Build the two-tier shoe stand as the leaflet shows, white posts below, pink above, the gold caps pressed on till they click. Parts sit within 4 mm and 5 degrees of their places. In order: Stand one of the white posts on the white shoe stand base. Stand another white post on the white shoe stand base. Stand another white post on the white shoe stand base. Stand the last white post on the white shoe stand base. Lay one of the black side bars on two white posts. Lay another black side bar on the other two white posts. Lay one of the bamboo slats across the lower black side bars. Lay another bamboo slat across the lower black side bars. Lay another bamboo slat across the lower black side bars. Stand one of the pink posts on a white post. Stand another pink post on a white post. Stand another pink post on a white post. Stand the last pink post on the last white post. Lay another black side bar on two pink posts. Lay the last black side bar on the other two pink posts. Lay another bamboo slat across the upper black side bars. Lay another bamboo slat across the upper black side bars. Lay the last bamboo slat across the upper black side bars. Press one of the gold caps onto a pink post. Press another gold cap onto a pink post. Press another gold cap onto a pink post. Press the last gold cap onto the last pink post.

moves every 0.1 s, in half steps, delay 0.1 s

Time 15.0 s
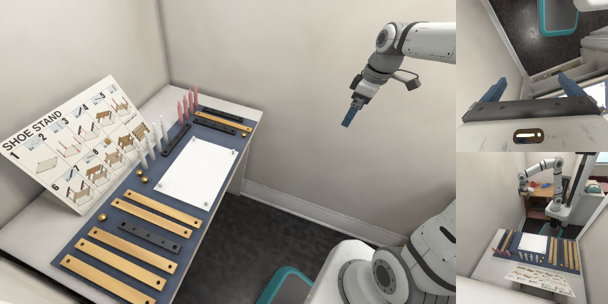C548 R607605394500600500434500424110e606525303

hold
R493502498
R482506496
R459512489
R432520484
R413526479
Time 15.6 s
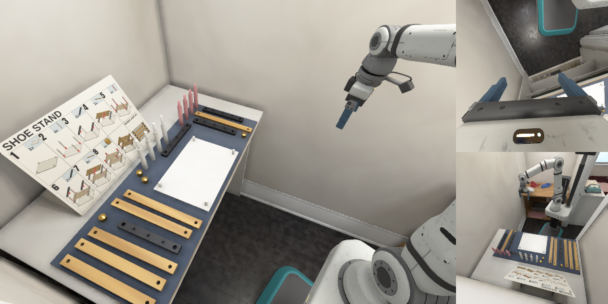C548 R599607392500600500434500425110e604525302

R400530476500500500460
R395532475500502500460
R394532474500502500460
R395534475498500501460
R395534475498500501460
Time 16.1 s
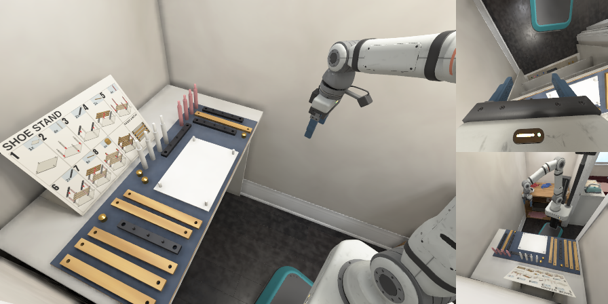C548 R573615386501600500434501425074e599526302

R399532477498500501460
R406530477501500502466
R427522484
R450514488
R474508495498500501500
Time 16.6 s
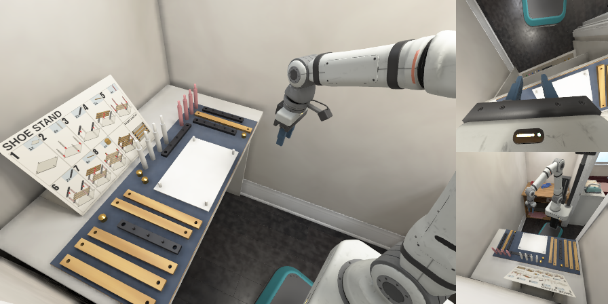C548 R552622381501600501434501425031e593527306

hold
hold
hold
hold
hold
B501500497
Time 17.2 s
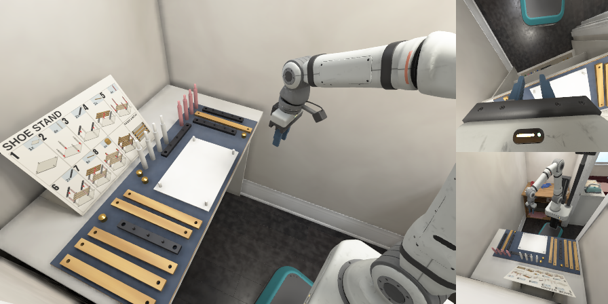C548 R550622381500600500434500425031e593527306

B503500490
B506500478
B508500463
R501500502 B511499448
B514499435
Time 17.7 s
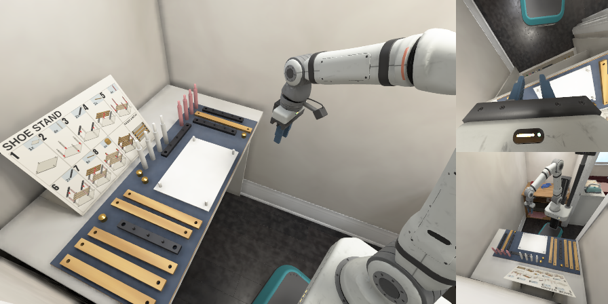C548 R553622385500600500431500428031e592527308

R501500502 B517498422
R501502502500502500500 B519498412
R503500500 B521497401
B523494396
B523494392
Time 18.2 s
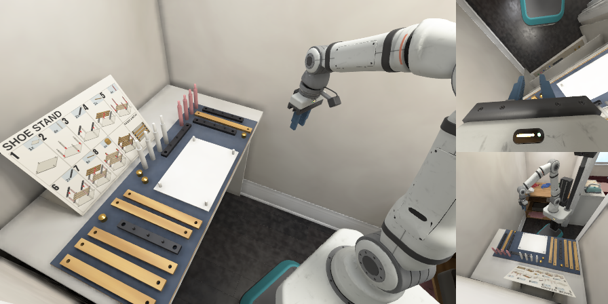C548 R575622405500600500415500447031e594527322

B521494389
B523489395
B523488406
B520491411
B520487420
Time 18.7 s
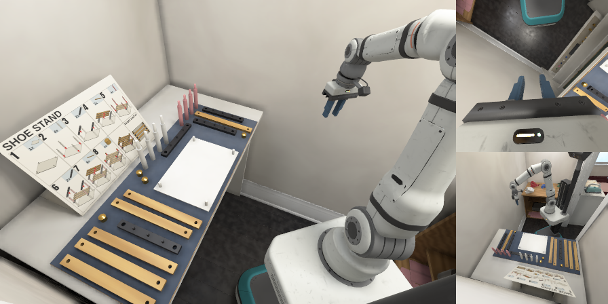C548 R611622419500600500402500480031e600527334

B520483434
B515485437
B514483444
R497498500 B513479461
B509480468
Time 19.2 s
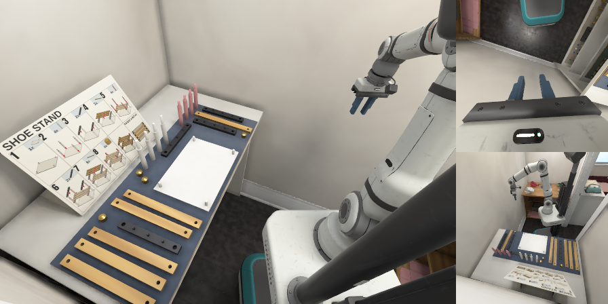C548 R636623424500600500400500502031e607527343

B505480477
B502478490
R501502502500498500500 B499477497
B498477504
B499477512
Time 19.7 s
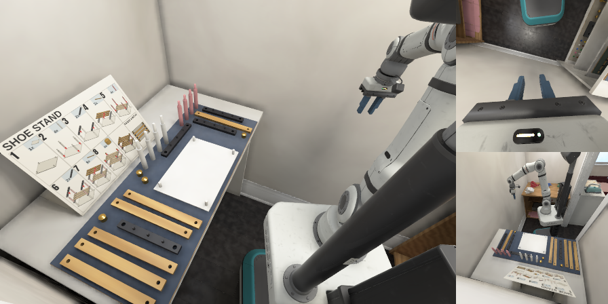C548 R640622425500600500400500505031e608527345

B501477524
R500500503 B503478539
B505478555
B506479570
R498500501 B507479586
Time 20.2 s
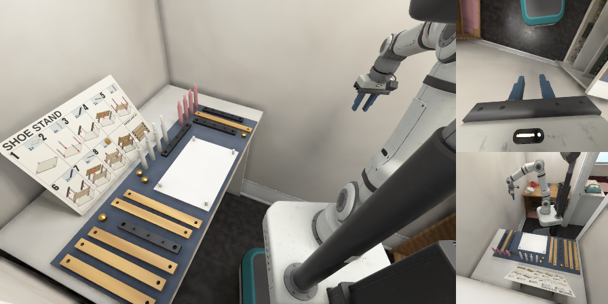C548 R635622429500600500400500501031e607527348

B508480599
R497500500 B510482611
B512483621
R497500500 B513485631
B514486638
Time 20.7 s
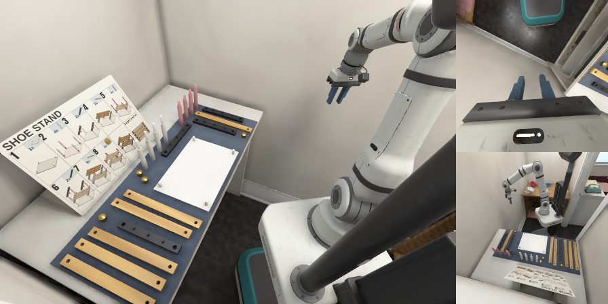C548 R608622441500600500402500479031e598527355

B516489645
R497500502 B518492648
B516491652
B517494651
B520500640
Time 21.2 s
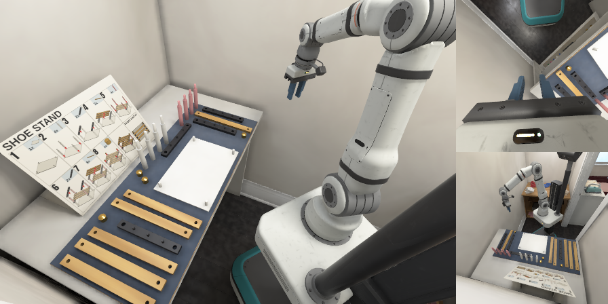C548 R572622444500600500412500452031e588527360

B517497634
B515497627
B518505607
B518505602
B516502598
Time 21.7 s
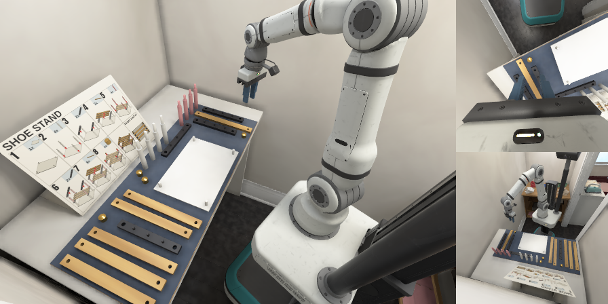C548 R525623435501600500434501425031e570527361

R517496502 B517507589
B515509579
R496502498 B511506571
B511509559
B510512543
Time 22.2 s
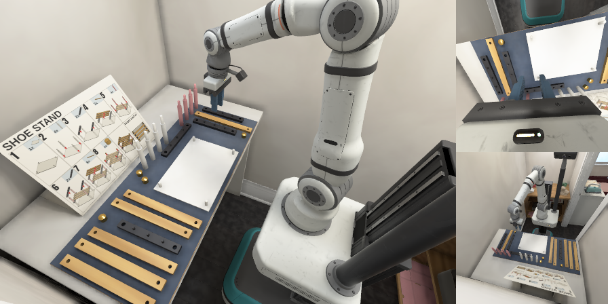C548 R495622419500600500457500410031e556527359

B506510534
R511498507 B504511526
B501513515
R497502500
hold
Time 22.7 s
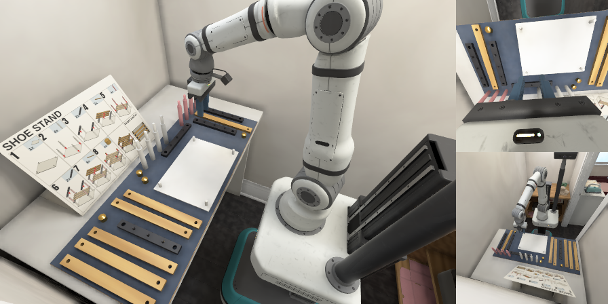C548 R487623414500600500463500407031e552527358

hold
hold
hold
hold
hold
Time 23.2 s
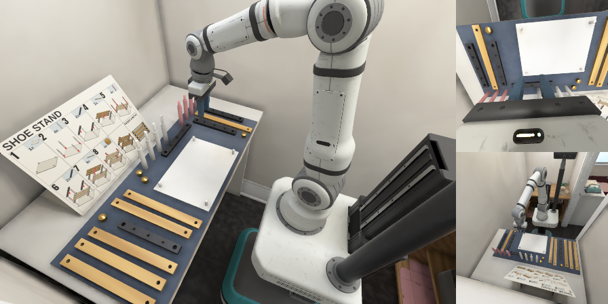C548 R488622414500600500463500407031e553527358

hold
R498500501 B500500500
R490502503
R476506506
R454514513
R434518519
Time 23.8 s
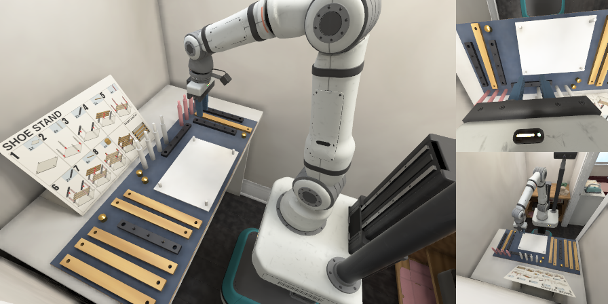C548 R484623415500600500463500407031e549528361

R413524522
R403526525
R400528527501502502500
R400526527
R407524524
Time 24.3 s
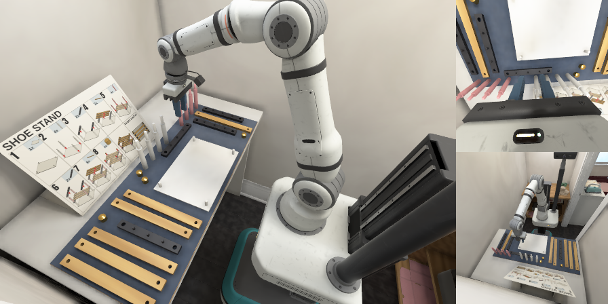C548 R464629420500600500463500407031e534536369

R419522520
R444516516
R466508509
R485502504
hold
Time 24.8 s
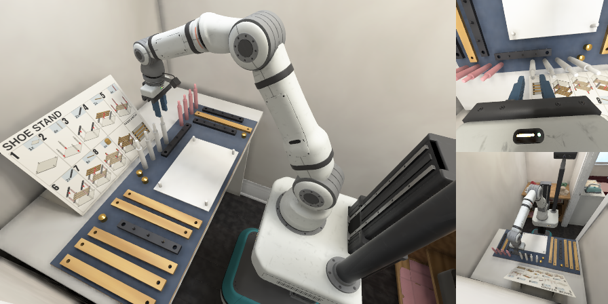C548 R446634425500600500463500407031e519546376

hold
hold
R500500500
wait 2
R500512500
R500530500
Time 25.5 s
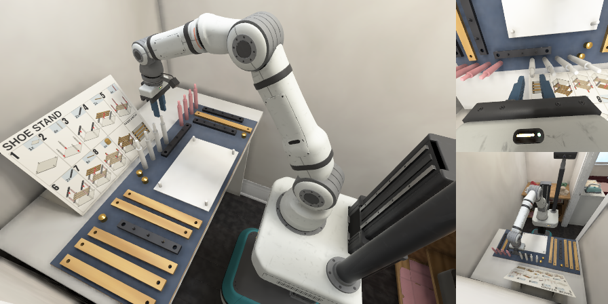C548 R445634425500600500463500407031e519546376

R500554500
R500572500
R500578500
R500574500
R500552500
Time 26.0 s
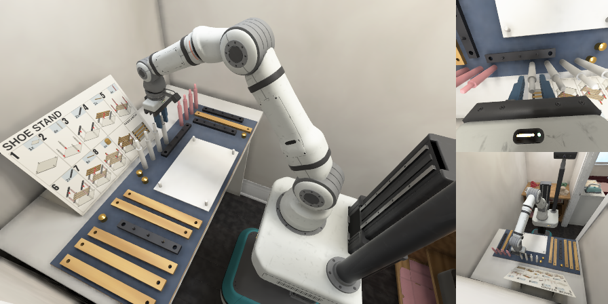C548 R445650425500600500463500407031e516550378

R502532499500500500480
R500514500
R500508500
hold
hold
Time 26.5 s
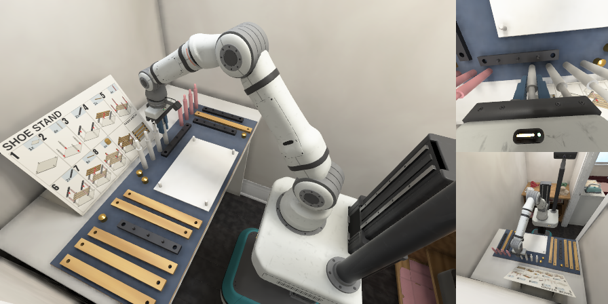C548 R445656425500600500463500407018e513552380

hold
R501500502500500500492
hold
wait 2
R500490500
R502476499
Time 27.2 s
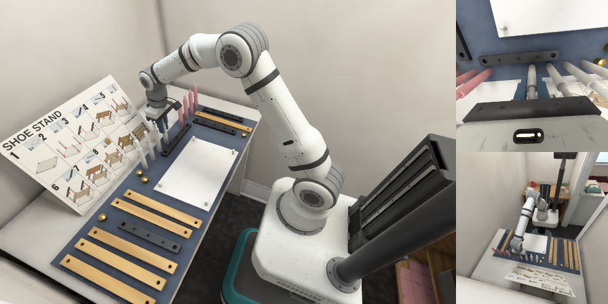C548 R445656425500600500463500407018e513552380

R504454499
R513440500
R534442504
R558454506
R582468507
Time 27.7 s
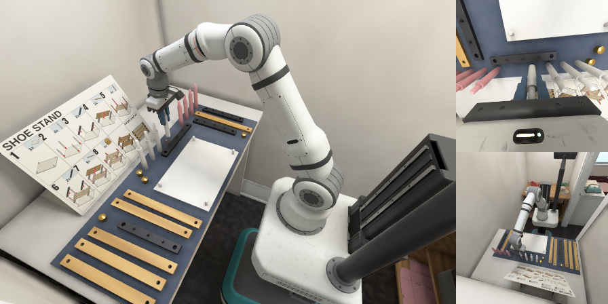C548 R452644426500600500463500407018e521545377

R595476508
R595482508
R582484507
R558488506
R535494503
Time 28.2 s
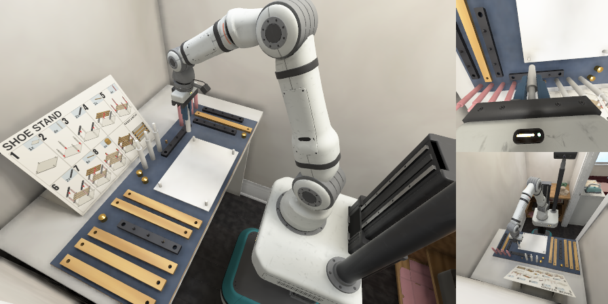C548 R473639428499600500463500407018e535536373

R516498501
R506498501
hold
hold
hold
R500512500
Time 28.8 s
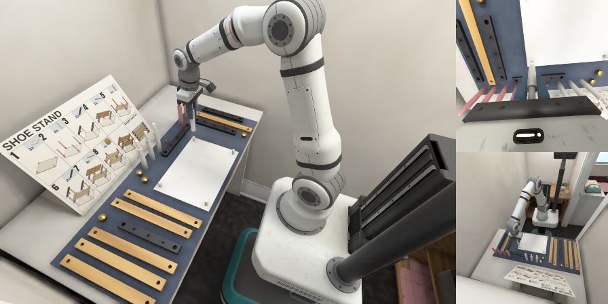C548 R475639428500600500463500407018e536536373

R500524500
R500536500501500502500
R497538500
R499536498
R500530500
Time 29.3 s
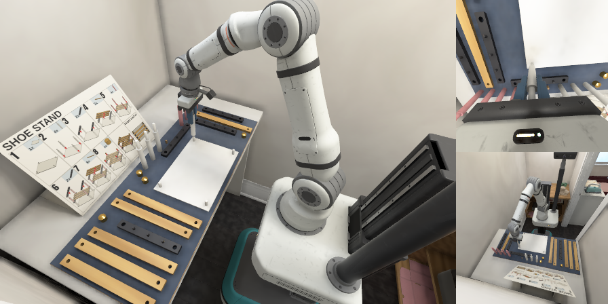C548 R474647428499600501463501407018e534538375

R500526500
R500528500
R500530500
R500526500
R500514500
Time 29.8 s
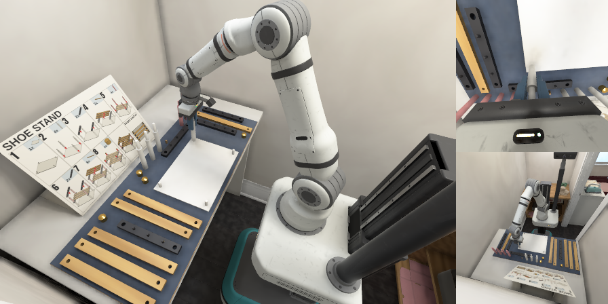C548 R475654428499600501463501407018e531540378

hold
hold
R500502500500500500513
hold
hold
hold
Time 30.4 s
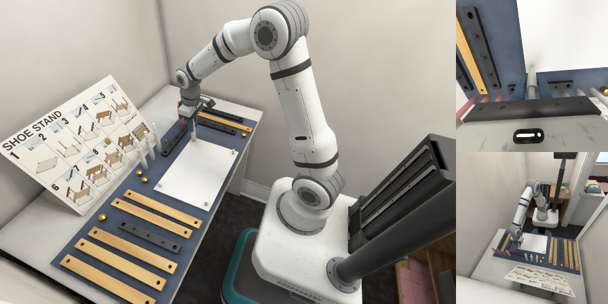C548 R474655428499600501463501407031e531540378

R500492500
R500482500
R500460500
R500434500
R500410500
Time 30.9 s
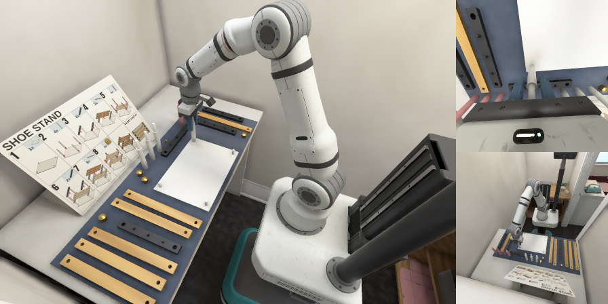C548 R474649428499600501463501407031e534538375

R502398499
R500396497
R497398492
R487416480
R479444463
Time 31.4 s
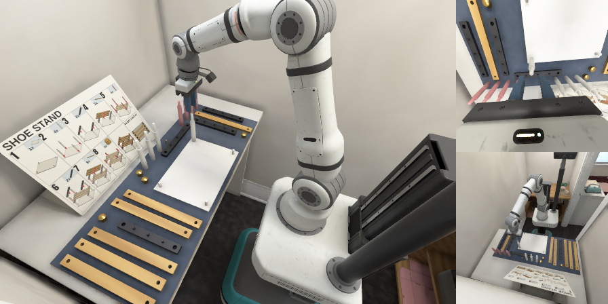C548 R474624427499600501463501407031e541532368

R469478443
R458506426
R446526421
R432538426
R419542441497500500500
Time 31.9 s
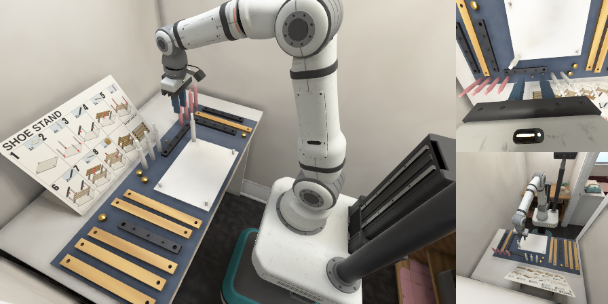C548 R464622410499600501463501407031e537532363

R407542461
R406538477
R411534486
R428526492
R451518495
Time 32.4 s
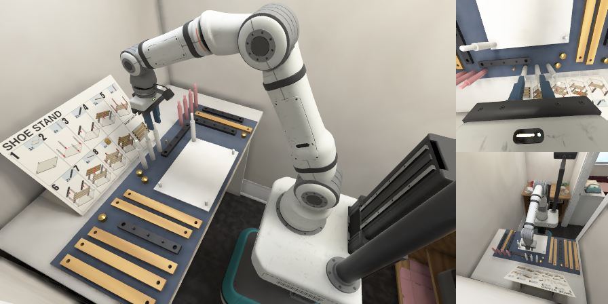C548 R443631402500600500463500407031e522540365

R475510497
R492502499
hold
hold
R500498500
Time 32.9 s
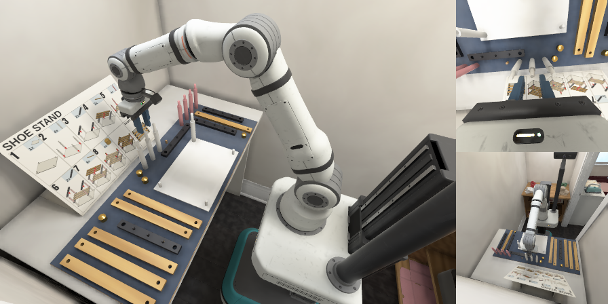C548 R436634402499600500463500407031e517544366

hold
R500500500
hold
hold
R500512500
R500530500
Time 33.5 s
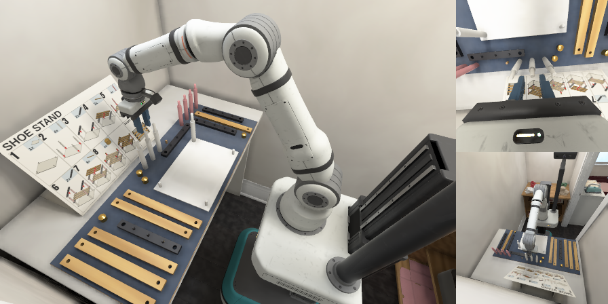C548 R436634402499600500463500407031e517544366

R500554500
R500572500
R502580499
R500574500
R500552500
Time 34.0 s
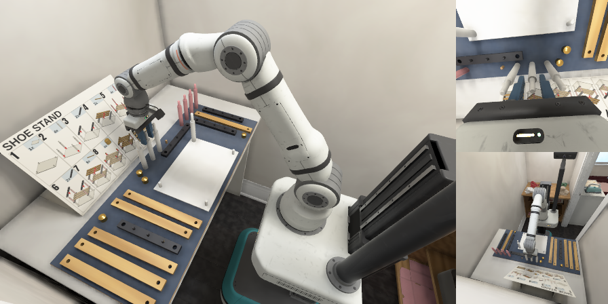C548 R436650402500600500463500407031e512548368

R500532500500500500481
R502516499
hold
R500500500
hold
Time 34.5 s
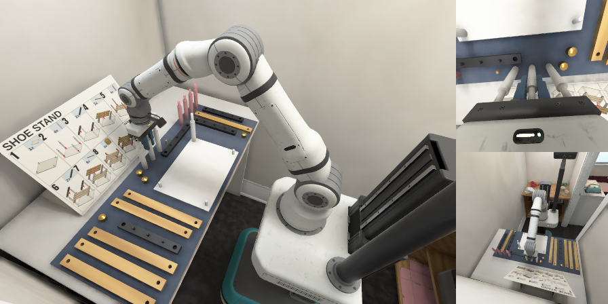C548 R436657402500600500463500407018e510551369

hold
R500500500501500502492
hold
hold
hold
R500486500
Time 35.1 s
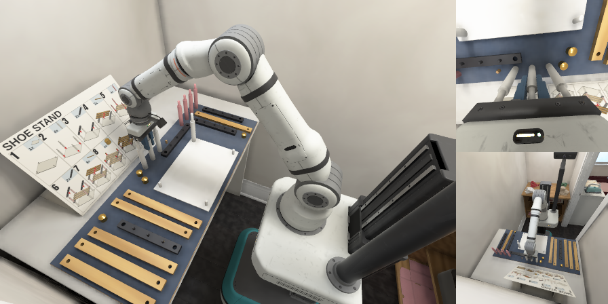C548 R436657402499600500463500407018e510550369

R500470500
R500440500
R502418499
R506404485
R514406466
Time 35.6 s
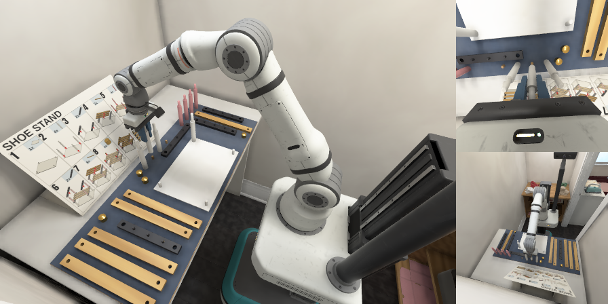C548 R436643401499600500463500407018e513547367

R526424439
R536448416
R543482403
R544510400
R538536409
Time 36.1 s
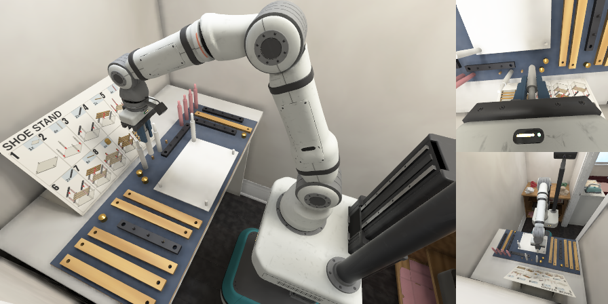C548 R445631380499600501463500407018e528535355

R531544423
R523538444
R514524466
R506510485
R502502496
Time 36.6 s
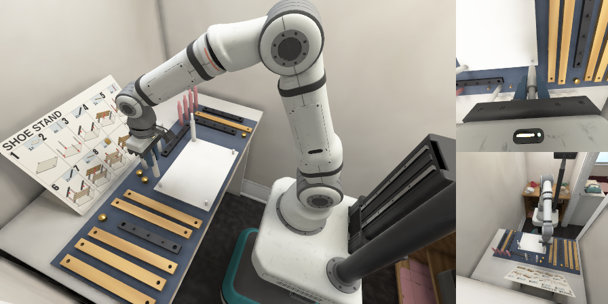C548 R450639367499600500463500407018e530533350

R502500499
hold
hold
hold
R498510501
R498522501
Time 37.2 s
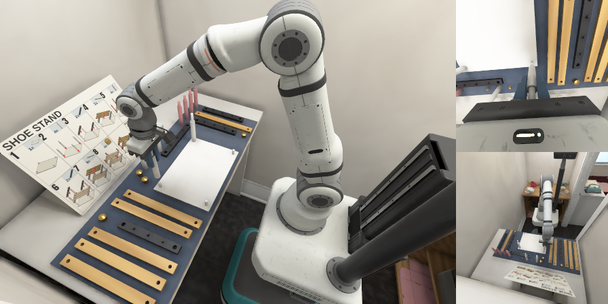C548 R450639367499600500463500407018e530534350

R500536500501500502500
R500540500
R500534500
R500528500
R500528500
